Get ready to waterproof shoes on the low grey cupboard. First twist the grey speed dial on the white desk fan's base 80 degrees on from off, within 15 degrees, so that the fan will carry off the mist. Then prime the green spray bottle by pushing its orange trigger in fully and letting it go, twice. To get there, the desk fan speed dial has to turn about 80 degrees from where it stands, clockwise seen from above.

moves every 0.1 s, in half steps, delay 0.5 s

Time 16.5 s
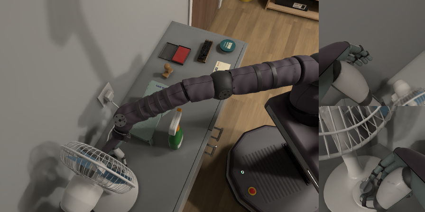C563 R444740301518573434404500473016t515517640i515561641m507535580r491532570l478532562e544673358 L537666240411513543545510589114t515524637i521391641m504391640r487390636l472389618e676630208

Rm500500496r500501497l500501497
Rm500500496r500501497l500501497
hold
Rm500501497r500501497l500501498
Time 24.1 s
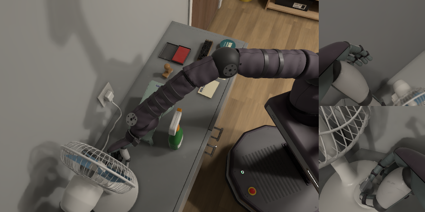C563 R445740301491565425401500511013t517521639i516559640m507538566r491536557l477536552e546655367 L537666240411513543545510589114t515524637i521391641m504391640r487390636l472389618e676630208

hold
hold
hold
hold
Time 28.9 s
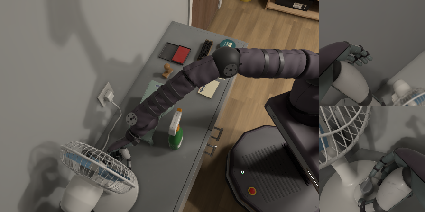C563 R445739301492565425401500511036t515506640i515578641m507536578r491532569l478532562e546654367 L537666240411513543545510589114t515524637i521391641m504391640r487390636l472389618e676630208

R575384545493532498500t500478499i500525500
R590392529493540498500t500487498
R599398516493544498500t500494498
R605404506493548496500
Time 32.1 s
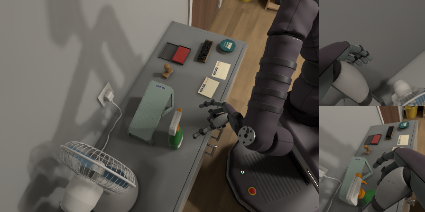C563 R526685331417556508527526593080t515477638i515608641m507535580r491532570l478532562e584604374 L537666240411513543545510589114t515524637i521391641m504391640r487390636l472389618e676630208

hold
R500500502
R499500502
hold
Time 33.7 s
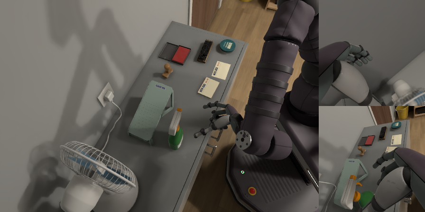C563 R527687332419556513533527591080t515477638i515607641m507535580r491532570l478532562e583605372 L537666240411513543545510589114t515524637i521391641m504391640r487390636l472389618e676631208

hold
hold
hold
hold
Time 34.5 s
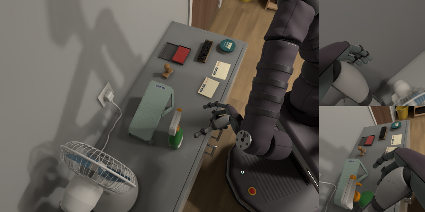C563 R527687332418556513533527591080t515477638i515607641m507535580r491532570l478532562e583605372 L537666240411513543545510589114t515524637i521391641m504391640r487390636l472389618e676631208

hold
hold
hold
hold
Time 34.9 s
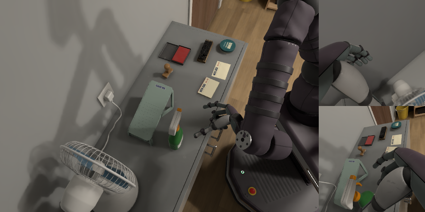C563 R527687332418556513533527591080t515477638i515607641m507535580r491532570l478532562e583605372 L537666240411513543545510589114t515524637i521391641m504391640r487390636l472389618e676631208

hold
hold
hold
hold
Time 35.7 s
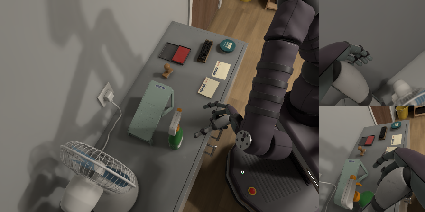C563 R527687332418556513533527591080t515477638i515607641m507535580r491532570l478532562e583605372 L537666240411513543545510589114t515524637i521391641m504391640r487390636l472389618e676631208

hold
hold
hold
hold
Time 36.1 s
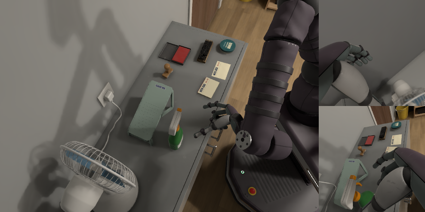C563 R527687332418556513533527591080t515477638i515607641m507535580r491532570l478532562e583605372 L537666240411513543545510589114t515524637i521391641m504391640r487390636l472389618e676631208

R487516505
R471532509
R452552514
R442562515498502500500
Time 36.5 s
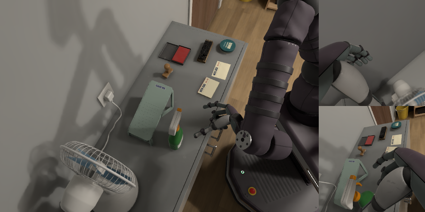C563 R527687332418556513533527591080t515477638i515607641m507535580r491532570l478532562e583605372 L537666240411513543545510589114t515524637i521391641m504391640r487390636l472389618e676631208

R438566516
R438564516
R441556513
R446548514
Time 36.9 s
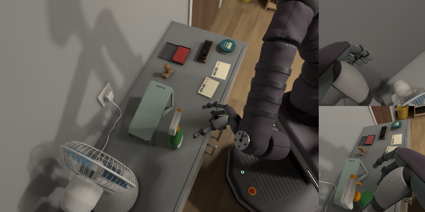C563 R526689332419557513533527591080t515477638i515607641m507535580r491532570l478532562e582605372 L538666240411513543545510589114t515524637i521391641m504391640r487390636l472389618e676630208

R449540511
R455532511
R469522508
R483512504
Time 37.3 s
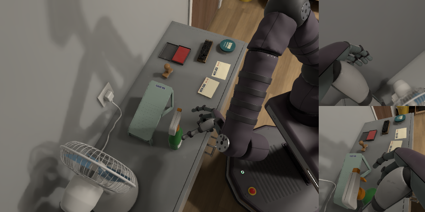C563 R516698334419557513534527590080t515477638i515607641m507535580r491532570l478532562e575611370 L537666240411513543545510589114t515524637i521391641m504391640r487390636l472389618e676630208

R495504503
Rt500505502i500495500
Rt500506502i500499500
Rt500508502i500492501m500500499r500500499l500500499
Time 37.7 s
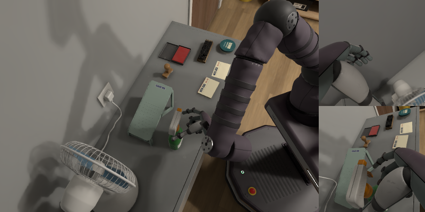C563 R508706335419556514534527590080t515477638i515607641m507535580r491532570l478532562e570615368 L537666240411513543545510589114t515524637i521391641m504391640r487390636l472389618e676630208

Rt500504501i500496500m500500501r500500501l500500501
Rt500504500m500500501r500500501l500500501
Ri500498499
Rt500502500i500497500m500500499r500500499l500500499
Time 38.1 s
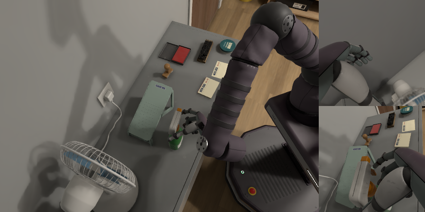C563 R505707336419557513534527590078t515478638i515606641m507535580r491532570l478532562e569616368 L537666240411513543545510589114t515524637i521391641m504391640r487390636l472389618e676630208

Rt500514502i500484500m500500497r500500497l500500497
Rt500502500i500496500m500500499r500500499l500500499
R500498500498500500500t500510501i500490500m500500498r500500498l500500499
R500500500497500503500t500511501i500489500m500500496r500500496l500501497
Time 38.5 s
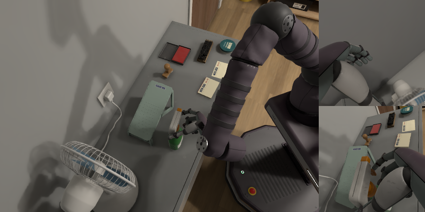C563 R505707336419557513534527590067t515486640i515600641m507535580r491532571l478532563e569616368 L537666240411513543545510589114t515524637i521391641m504391640r487390636l472389618e676630208

R502500500495500503500t501521501i501479498
R502500500493500504500t501526501i501474497m500500496r500501496l500501497
R502500500492500502500t501526501m500500496r500501497l500501497
R500498500492500502500t500529498i502473495m500500496r500501497l500501497
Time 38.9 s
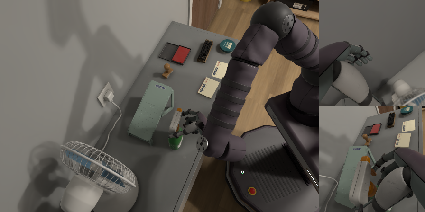C563 R505707336419556513534527590057t515492641i515592641m507535578r491532569l478532561e569616368 L537666240411513543545510589114t515524637i521391641m504391640r487390636l472389618e676630208

R500498500494500501500t499526497m500500496r500501497l500501497
R500500498494500501500t499524497i502476495m500501496r500501497l500501497
Rt500520498i502479496r500501497
Rt501514500i501485498m500501498r500501498l499501498
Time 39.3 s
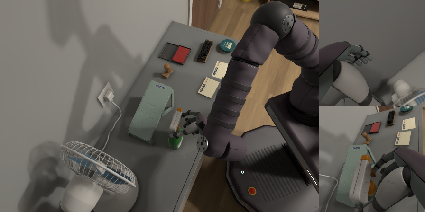C563 R505708335418556512533530589048t516497641i515585641m507535574r491533564l478533558e569616368 L537666240411513543545510589114t515524637i521391641m504391640r487390636l472389618e676630208

Rt501509500i500490499m500501498r500502498l499501499
Rt501511501i500489499m500501499r500501499
Rt502521500i501479497m500500501r500500501l500500501
Rt502528499i501473495m500500501r500500501
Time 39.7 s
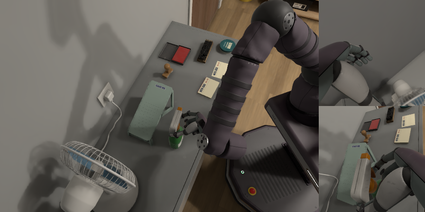C563 R505708335417555510533533588045t515500640i515584641m507536568r491534560l478534554e569616369 L537666240411513543545510589114t515524637i521391641m504391640r487390636l472389618e676630208

Rt502528498
Rt502531497i501470494m500500499r500501499l500500499
hold
Ri502470493
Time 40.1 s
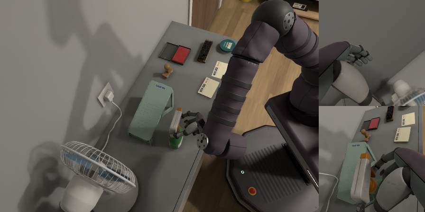C563 R505708335417555510533534588047t514499640i516585641m507537566r491536557l477535552e569616369 L537666240411513543545510589114t515524637i521391641m504391640r487390636l472389618e676630208

hold
hold
hold
R503498503502500500500
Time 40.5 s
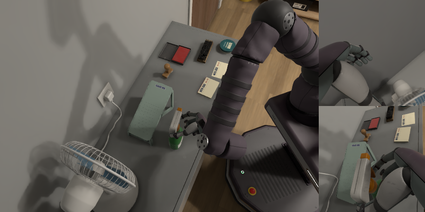C563 R505708335417555509533534588045t515500640i515584641m507537566r491536558l477535553e569616369 L537666240411513543545510589114t515524637i521391641m504391640r487390636l472389618e676630208

R503498503504500499500t501528497i501473494
R503496505506500499500t501525498i501476495
R501496506506500499500t501518500i501483498
R501496506506500499500t500506501i501494500
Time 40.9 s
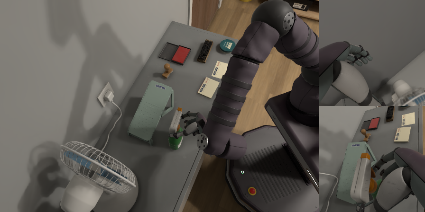C563 R505708335417555509533534588045t515500640i515584641m507537566r491537557l477535552e569616369 L537666240411513543545510589114t515524637i521391641m504391640r487390636l472389618e676630208

R503496503506500499500t500499500i501500500
R503496503506500499500t500498500i501502500
R503496503506500499500t501499500i500499500
Rt501495501i499503500m500499503r500499502l500499502
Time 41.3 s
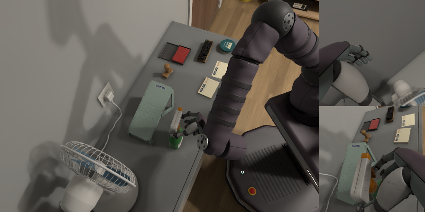C563 R505708335417555510533533588045t516500640i515584640m507537566r491537557l477535552e569616369 L537666240411513543545510589114t515524637i521391641m504391640r487390636l472389618e676630208

Rt501492500i499507500m500499507r500497507l500498505
Rt501492500i499508500m500498509r500496508l501497507
Rt500496500i500504500m500499509r500497508l501498507
Rm500500506r500499505
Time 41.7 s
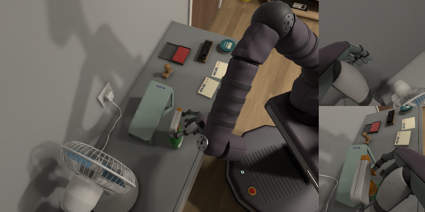C563 R505707336418556512533529590055t514494640i516591641m507537566r491537557l477535552e569616368 L537666240411513543545510589114t515524637i521391641m504391640r487390636l472389618e676630208

Rt500504500i501496500m500500504r500500504l500500503
R500500502i500496500
R500500500496500501500t500503499i500496500
R500500500494500501500t500503500i500495500
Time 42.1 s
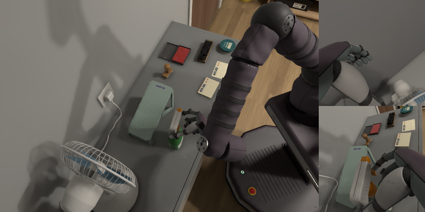C563 R505707336418556513534528590064t515487640i515597641m507536571r491534562l477533556e569616368 L537666240411513543545510589114t515524637i521391641m504391640r487390636l472389618e676630208

R500500500492500502500t500504500
R502500500t500505500i500495500
R501500498495500503500i500501500
R501500498493500504500i500495500
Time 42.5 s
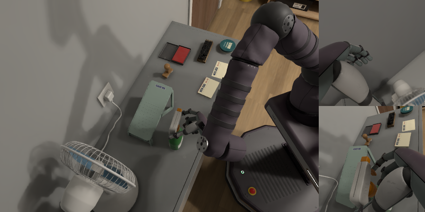C563 R505707336418556513534528590063t515488640i515596641m507535579r491532570l478532562e569616368 L537666240411513543545510589114t515524637i521391641m504391640r487390636l472389618e676630208

R501500498t500513501i500483499m500500497r500500497l500500498
R500500500494498501500t501524501i501471497m500500496r500500496l500500497
Rt501529501i501469496m500500496l500500497
R500498502498500500500t501532498i502470494m500500496r500501496l500501497
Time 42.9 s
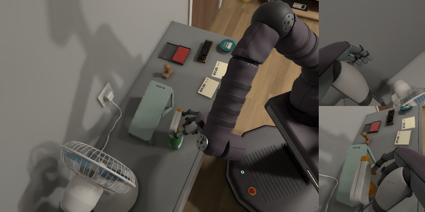C563 R505707336418556512533531589057t515492640i515593641m507535580r491532570l478532562e569616369 L537666240411513543545510589114t515524637i521391641m504391640r487390636l472389618e676630208

Rt499530497m500500496l500501497
Rt499530497i503472494m500500496r500501497l500501497
Rm500500496r500501497l500501497
hold
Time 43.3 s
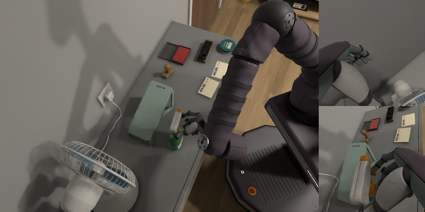C563 R505708335417555510533534588050t516496640i515587641m507535577r491532567l478532560e569616369 L537666240411513543545510589114t515524637i521391641m504391640r487390636l472389618e676631208

Rm500501497r500501497l500501497
hold
Rm500501498r500501497l499501498
Rm500502498r500501498l499501499
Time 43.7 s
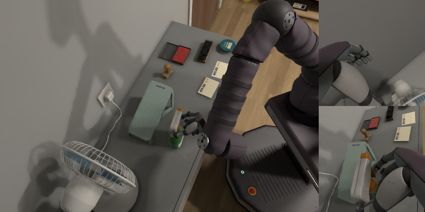C563 R505708335417555509533535588044t516501640i514584641m507535572r491533563l478533556e569615369 L537666240411513543545510589114t515524637i521391641m504391640r487390636l472389618e676630208

hold
hold
hold
R503498503502500500500
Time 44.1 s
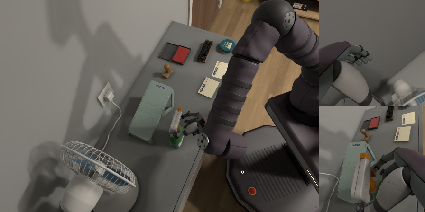C563 R505708335417555509533535588044t516501640i515584641m507536568r491535560l478534553e569615369 L537666240411513543545510589114t515524637i521391641m504391640r487390636l472389618e676630208

R503498503504500499500t500526498i501473494r500501500
R503498503506500499500t500523499i501476496
R503498503508500498500t500516500i501483498
R501498506507500496500t500506500i501494499r500499500
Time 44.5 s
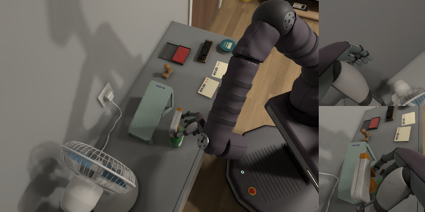C563 R505708335417555509533535588045t515501640i516584641m507538566r491536558l477535552e569615369 L537666240411513543545510589114t515524637i521391641m504391640r487390636l472389618e676630208

R501496506507500496500t500499500i501501500
Rt499497500i500503500
R503496503506500499500t500501500i500498500
Rt501500500i500498500
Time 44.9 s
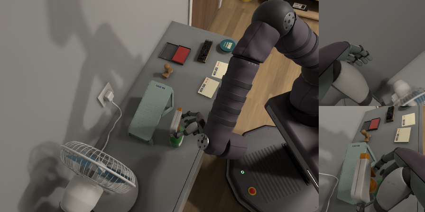C563 R505708335417555510533534588046t515500640i515584641m507538566r491536558l477535552e569616369 L537666240411513543545510589114t515524637i521391641m504391640r487390636l472389618e676630208

Rt500491500i500507500m500498505r500498504l501498504
Rt500485499i500514500m500499507r500498506l500498505
Rt500488499i500515499m500499507r500498507l500498506
Rt500495499i500505499m500500507r500499507l500499506
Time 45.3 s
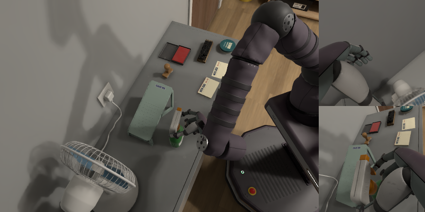C563 R505707336418556512533529590055t515495640i516592641m507538566r491536558l477535552e569616368 L537666240411513543545510589114t515524637i521391641m504391640r487390636l472389618e676630208

R505498503t500496498i500503500m500499506r500499506l501499505
R519488501m500499505
R536474497
R554462493
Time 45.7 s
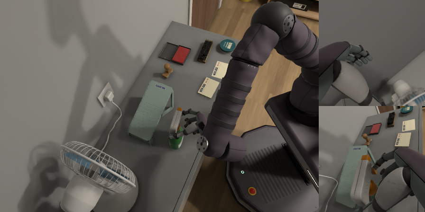C563 R505707336418556513533528590069t515484640i515601641m507536570r491534561l477534555e569616368 L537666240411513543545510589114t515524637i521391641m504391640r487390636l472389618e676630208

R568454491
R580448490
R588442488
R596438488
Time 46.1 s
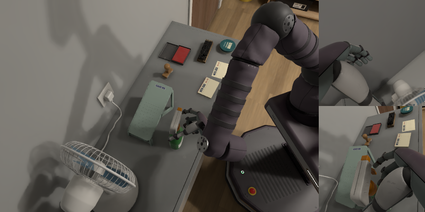C563 R506707336418556513533528590080t516477638i515609640m507535579r491532569l478532562e569616368 L537666240411513543545510589114t515524637i521391641m504391640r487390636l472389618e676630208

R597438486
R590446489
R572456492e529480509
R547472496
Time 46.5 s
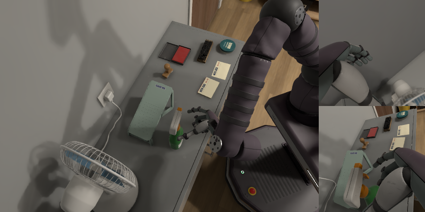C563 R515701334418556513533528590081t516476637i515610640m507535580r491532570l478532562e574611369 L537666240411513543545510589114t515524637i521391641m504391640r487390636l472389618e676631208

hold
hold
hold
R502498501
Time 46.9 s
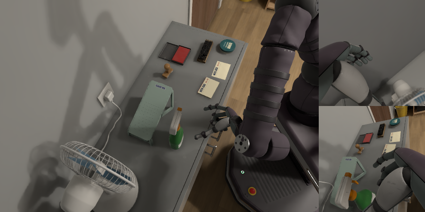C563 R530691332418556513533528590081t516476637i515609640m507535580r491532570l478532562e582605371 L538666240411513543545510589114t515524637i521391641m504391640r487390636l472389618e676631208

hold
Rt500499500
Rt502499500
Rt501500500
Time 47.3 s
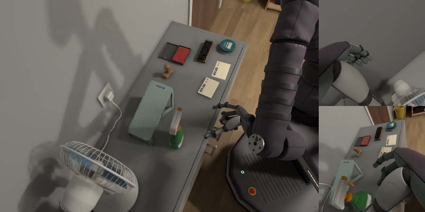C563 R535688331418556513533528590081t516476637i515609640m507535580r491532570l478532562e584604372 L537666240411513543545510589114t515524637i521391641m504391640r487390636l472389618e676631208

Rt499501500
Rt499500500
Rt499500500
hold
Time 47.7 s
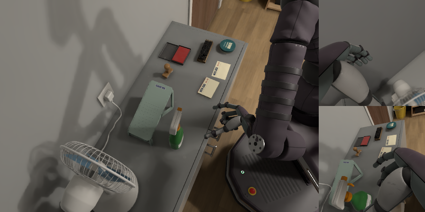C563 R536688331418556513533528590082t516475637i515609640m507535580r491532570l478532562e584604372 L537666240411513543545510589114t515524637i521391641m504391640r487390636l472389618e676630208

Rt501500500
hold
hold
hold
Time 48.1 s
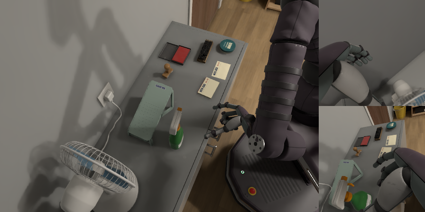C563 R536688331418556513533528590082t516475637i515609640m507535580r491532570l478532562e584604372 L537666240411513543545510589114t515524637i521391641m504391640r487390636l472389618e676630208

hold
hold
hold
hold
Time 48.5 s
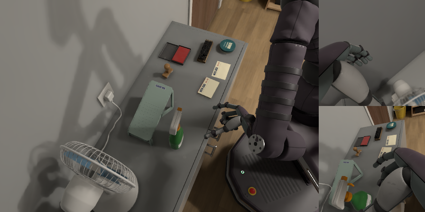C563 R536688331418556513533528590082t516475637i515609640m507535580r491532570l478532562e584604372 L537666240411513543545510589114t515524637i521391641m504391640r487390636l472389618e676630208

hold
hold
hold
hold
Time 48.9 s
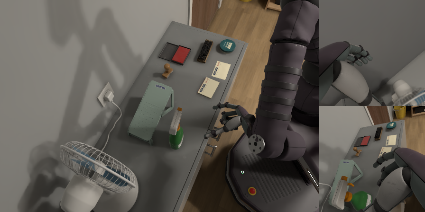C563 R536688331418556513533528590082t517475637i515609640m507535580r491532570l478532562e584604372 L537666240411513543545510589114t515524637i521391641m504391640r487390636l472389618e676630208

hold
hold
hold
hold
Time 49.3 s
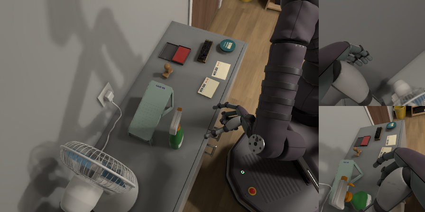C563 R536688331418556513533528590082t517475637i515609640m507535580r491532570l478532562e584604372 L537666240411513543545510589114t515524637i521391641m504391640r487390636l472389618e676630208

hold
hold
hold
hold
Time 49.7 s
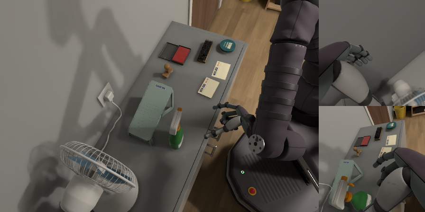C563 R536688331418556513533528590082t517475637i515609640m507535580r491532570l478532562e584604372 L537666240411513543545510589114t515524637i521391641m504391640r487390636l472389618e676630208

hold
hold
hold
hold
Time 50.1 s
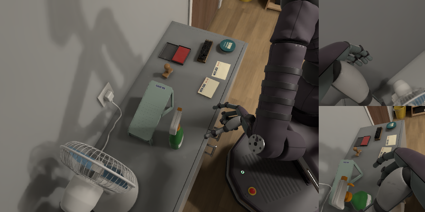C563 R536688331418556513533528590082t517475637i515609640m507535580r491532570l478532562e584604372 L537666240411513543545510589114t515524637i521391641m504391640r487390636l472389618e676630208

hold
hold
hold
hold
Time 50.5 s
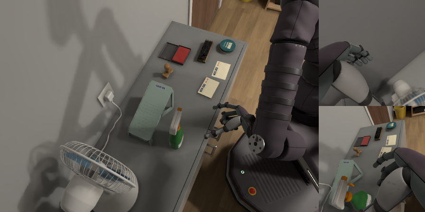C563 R536688331418556513533528590082t517475637i515609640m507535580r491532570l478532562e584604372 L537666240411513543545510589114t515524637i521391641m504391640r487390636l472389618e676630208

hold
hold
hold
hold
